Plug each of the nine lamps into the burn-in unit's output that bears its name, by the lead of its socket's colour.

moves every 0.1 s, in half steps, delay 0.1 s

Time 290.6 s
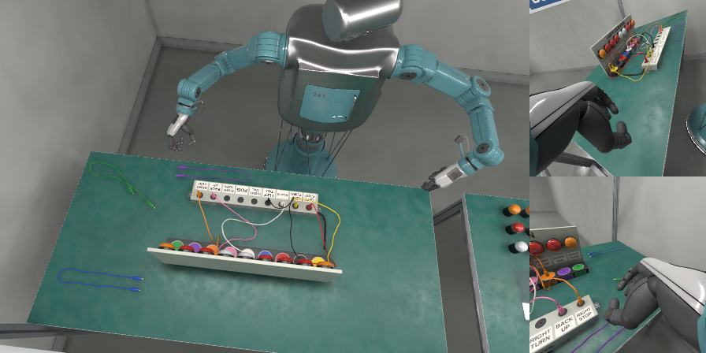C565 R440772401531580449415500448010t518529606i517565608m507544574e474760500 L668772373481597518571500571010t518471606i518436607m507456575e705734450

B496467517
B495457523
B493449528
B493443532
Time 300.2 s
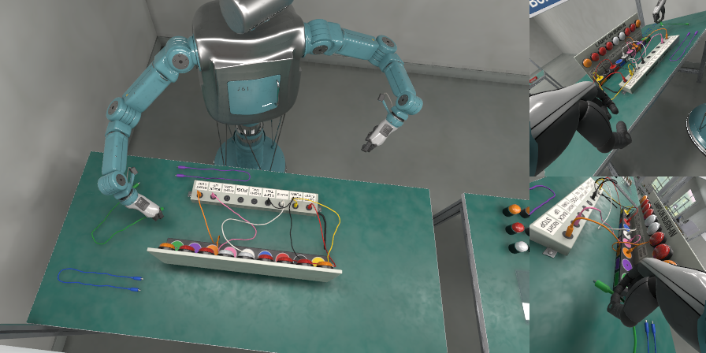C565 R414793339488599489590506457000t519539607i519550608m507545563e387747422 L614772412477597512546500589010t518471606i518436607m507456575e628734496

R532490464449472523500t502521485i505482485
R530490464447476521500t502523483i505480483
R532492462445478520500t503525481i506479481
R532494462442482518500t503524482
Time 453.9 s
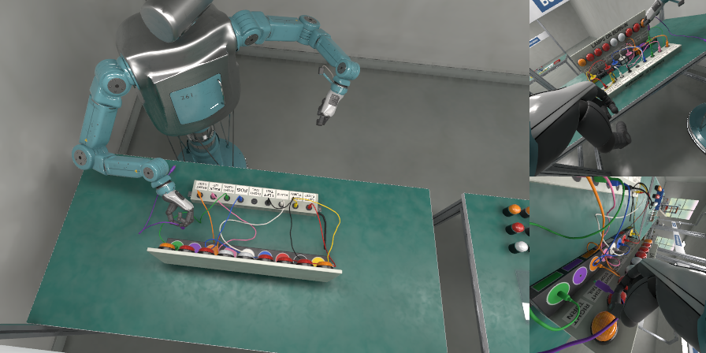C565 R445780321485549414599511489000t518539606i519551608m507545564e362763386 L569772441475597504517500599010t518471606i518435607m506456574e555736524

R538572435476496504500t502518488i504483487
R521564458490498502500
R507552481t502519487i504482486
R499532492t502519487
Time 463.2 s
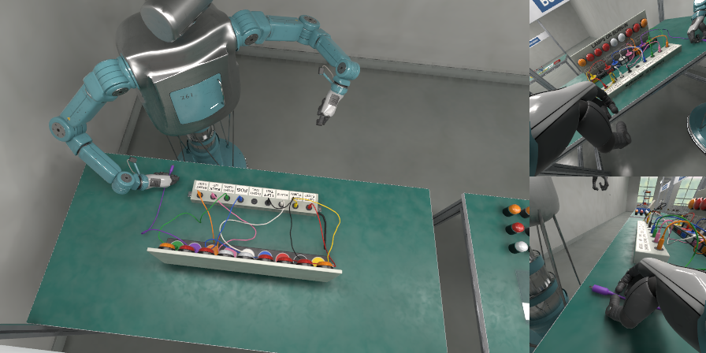C565 R415821395514580558597499477000t519535606i519556607m506543574e335755412 L569772441475597504517500599010t518471606i518435607m506456574e555736524

R498508502500500502500t498503500i500496500
Ri500496500
Rt498503500i500496500
hold
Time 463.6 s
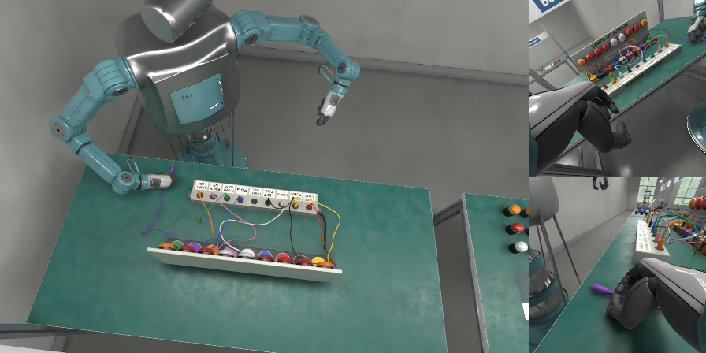C565 R415820395514580558597500477000t519537606i519553607m506543574e335755412 L569772441475597504517500599010t518471606i518435607m506456574e555736524

Rt498504500i500496500
hold
Rt498502500i500498500
Rt500510495i502492495m500500498
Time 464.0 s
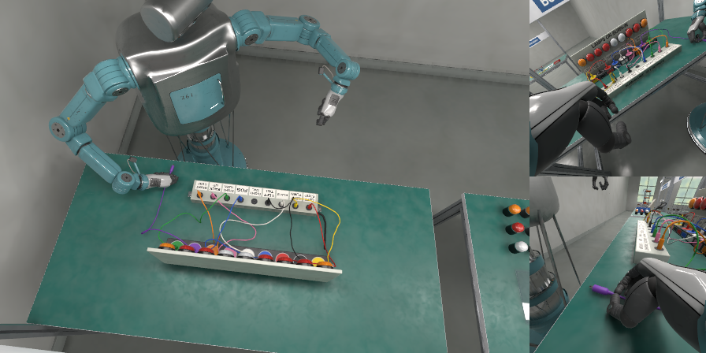C565 R415820395514580558597500477000t519537607i519552608m506543574e335755412 L570772441475597504517500599010t518471606i518435607m506456574e555736524

Rt501519488i504484488m500500497
Rt502525481i505478482m500500497
Ri505479483m500500497
Rm500500497
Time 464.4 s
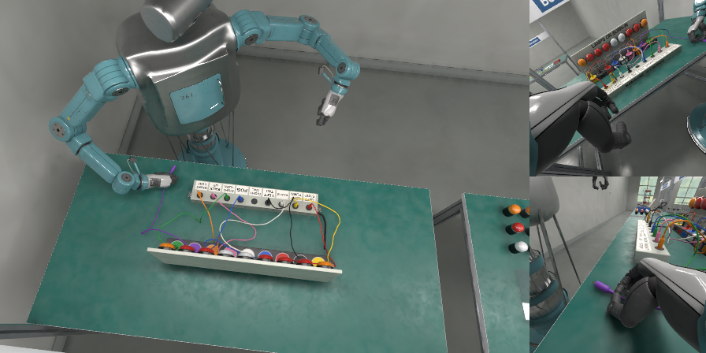C565 R415821395514580558597500477000t519539606i519551607m506543571e335755412 L570772441475597504517500599010t518471606i518435607m506456574e555736524

Rt502523483m500500497
Rm500500497
Rm500500497
Rm500500497
R498494500m500500497
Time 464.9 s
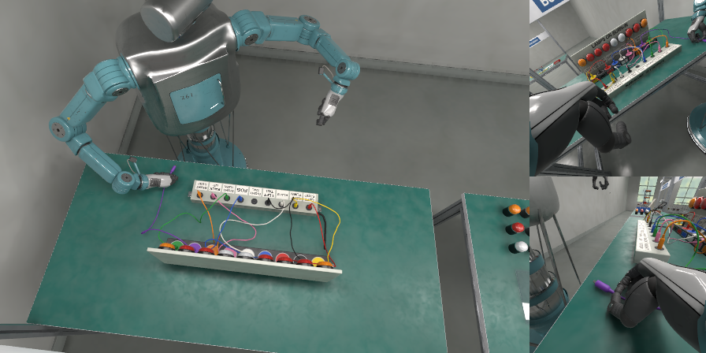C565 R415821395514580558597500477000t519539606i519551607m506543566e335755412 L569772441475597504517500599010t518471606i518435607m506456574e555736524

R498472500
R500434500500498500500t502522484i505480484m500501498
R500400500498496502500t502519487i504483487m500501498
R525394492496496503500t501515491i503486491m500501497
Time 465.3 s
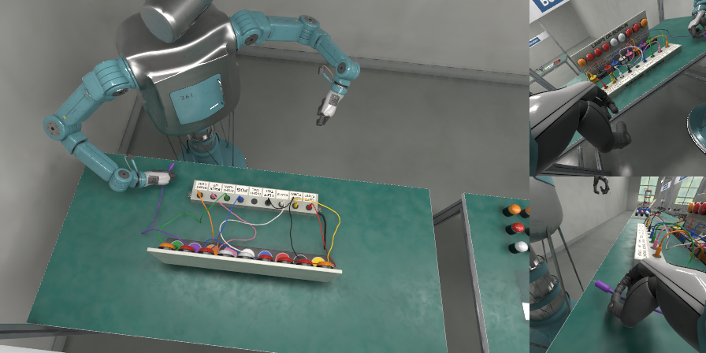C565 R415808395512581558598501479000t519539606i519551607m506544563e330747409 L569772441475597504517500599010t518471606i518435607m506456574e555736524

R565416479494496503500m500501498
R573422463490494504500t501518488i504484488
R542406450487494504500t502521486i505482486m500501500
R509390444483494505500i504482486
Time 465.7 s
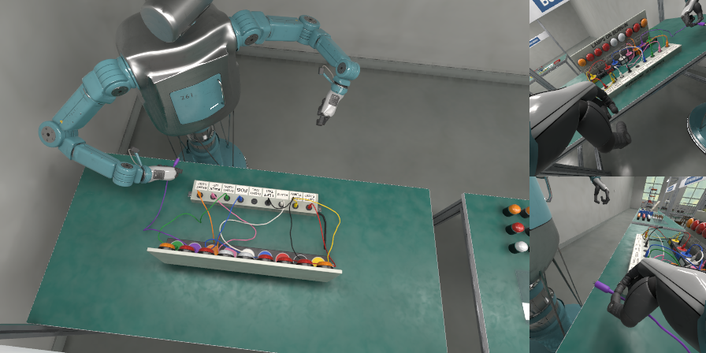C565 R426790388507585552598502482000t519539606i519551607m506545561e334746397 L570772441475597504517500599010t518471606i518435607m506456574e555736524

R494384442477494506500t501516490i503485490
R505394436473494507500t500512493i502488493e522478448
R532414428471496507500t501515491i503486491e561526441
R557434419467496508500t501519487i503483487e591538428
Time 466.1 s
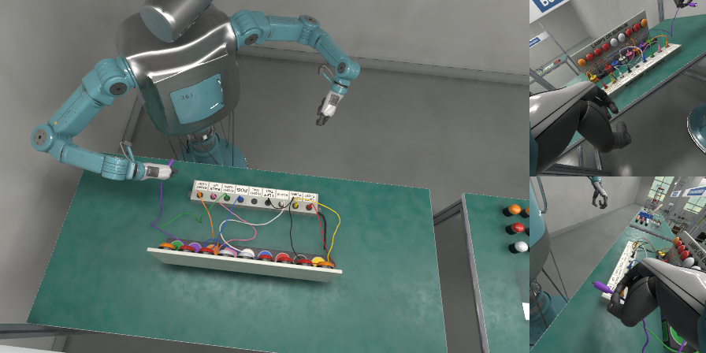C565 R428769374501593536599504485000t519539607i520551608m506546562e340742385 L569772441475597504517500599010t518471606i518435607m506456574e555736524

R575450418461494509500t502521485i504481485m500500501e608524419
R590460424455494508500t502523483i505479483
R600472434450494506500t503525480i506478480
R607482449448494507500
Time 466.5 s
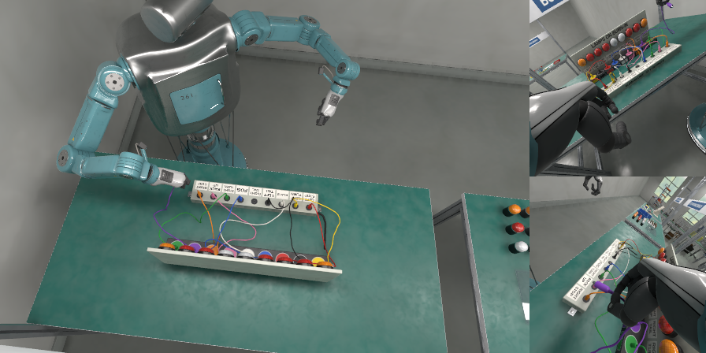C565 R445761357494600506599506488000t519540607i519551608m506545562e363745369 L569772441475597504517500599010t518471606i518435607m506456574e555736524

R612494467446494507500i506478481
R615502482442494508500
R615512497442494508500
R611524507442494508500
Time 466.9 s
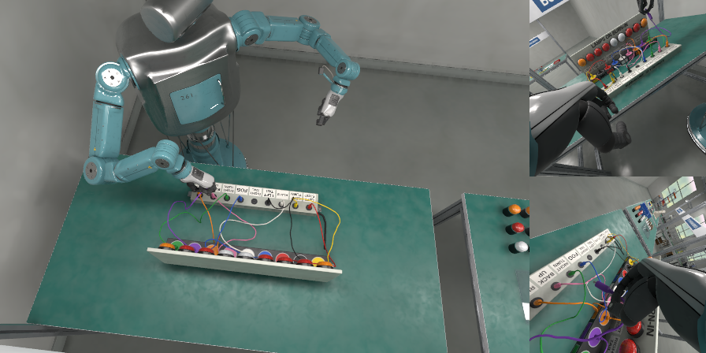C565 R468761351488594468599509489000t519540607i519551608m506545562e387745363 L570772441475597504517500599010t518471606i518435607m506456574e555736524

R606534514442494506500
R601544521442492506500
R594556527442492506500
R587568532442492506500
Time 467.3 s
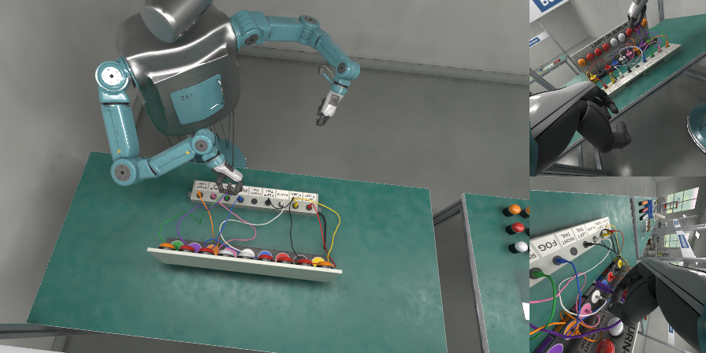C565 R489768353485572432599510489000t519540607i519551608m506545562e406749367 L569772441475597504517500599010t518471606i518435607m506456574e555736524

R579578537442492506500
R570584539448492505500
R556588533464494504500
R541582525480496503500
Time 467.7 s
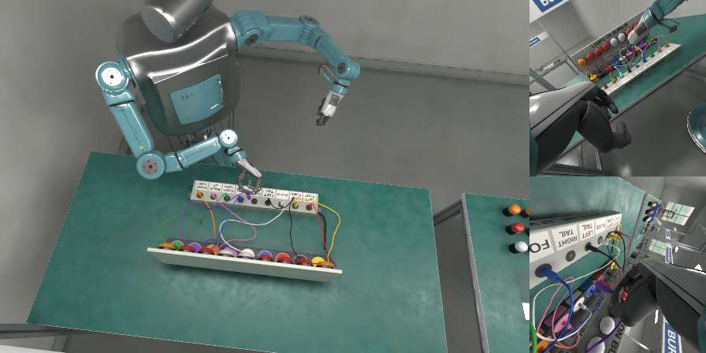C565 R504783359486543411599510489000t519540607i519551608m506545562e420755378 L570772441475597504517500599010t518471606i518435607m506456574e555736524

R523566516
R510546509
R502528502t503524481
R500514502t502521485i505481485m500500499
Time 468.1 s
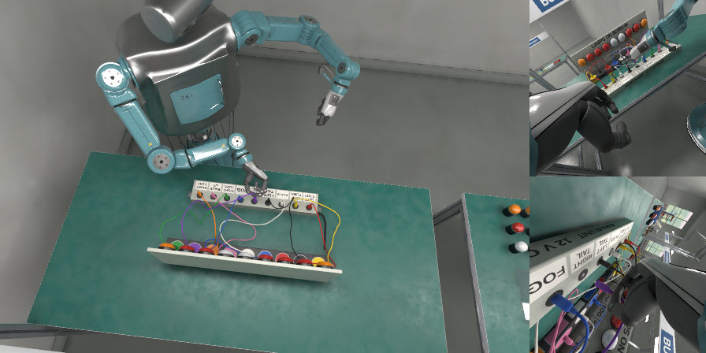C565 R507793361486540410599510489000t519540607i519551608m506545562e423758383 L569772441475597504517500599010t518471606i518435607m506456574e555736524

R500506502t501517488i504484488m500500498
Rt501513492i503488492
Rt500513492m500500499
Rm500500501
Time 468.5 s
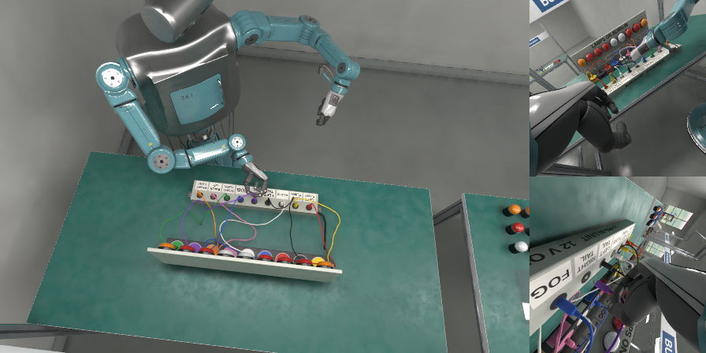C565 R507793361486541410599510490000t519539607i519551608m506545561e422759383 L569772441475597504517500599010t518471606i518435607m506456574e555736524

hold
hold
Rm500500501
hold
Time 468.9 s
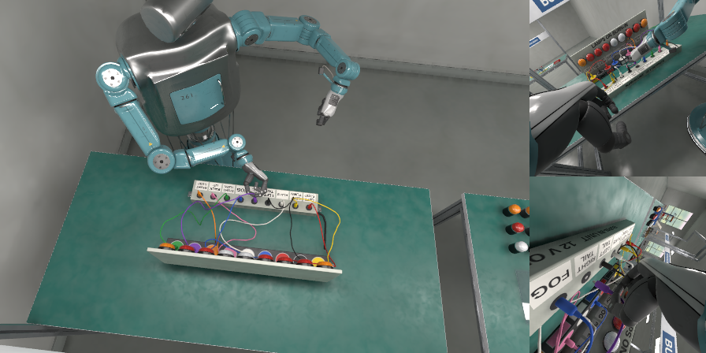C565 R507793361486541410599510490000t519539607i519551608m506545562e422759383 L569772441475597504517500599010t518471606i518435607m506456574e555736524

hold
R500504500505500503500
R500506500514500508500
R500508500518500511500
R500508502518500511500
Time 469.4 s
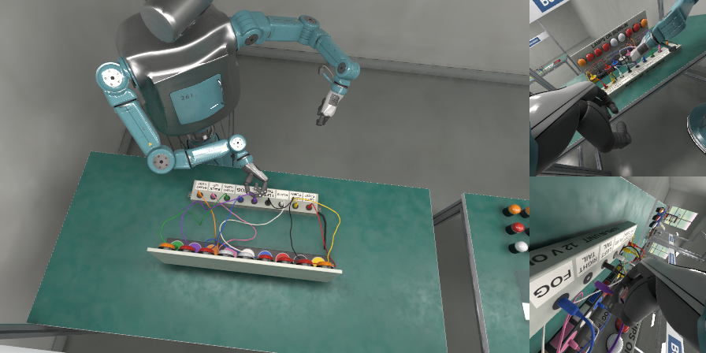C565 R507795361484547413598516491000t519539607i519551608m506545562e423758383 L569772441475597504517500599010t518471606i518435607m506456574e555736524

R500510502511500506500
R500510500
R500510500
R500510500
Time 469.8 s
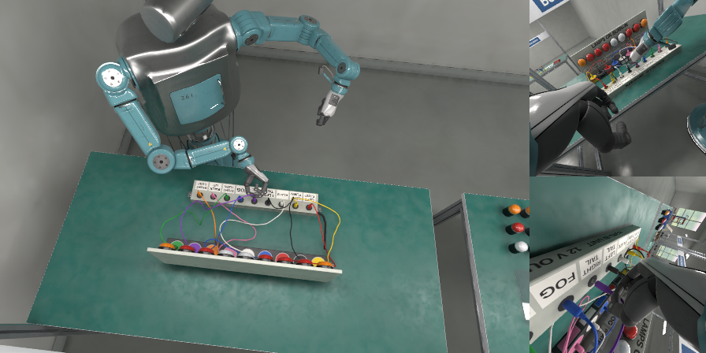C565 R507797361483550415598519492000t519539607i519551608m506545562e423758383 L569772441475597504517500599010t518471606i518435607m506456574e555736524

R500512500
R500516500t501516490i503486490
R498518500t501518488i504484488
R498520500t502520486i505482486
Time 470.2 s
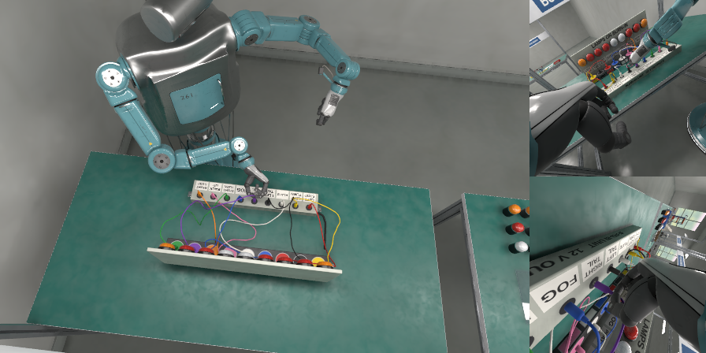C565 R507798361484550415598518492000t519539607i519551608m506545562e423758384 L569772441475597504517500599010t518471606i518435607m506456574e555736524

R496524499t502522483i505480483
R496528499t503524481i506478481
R495528497t503525480
R496528499
